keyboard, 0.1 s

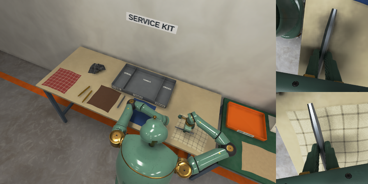R 470 1202 569, 0 100 -1, 38 1 93, 13. L 259 1263 575, 0 100 1, 42 -1 91, 13. Base. Camera 1287, 5 78 62, 100 -7 0

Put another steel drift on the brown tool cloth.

R> x13 L> r8 w2 x13
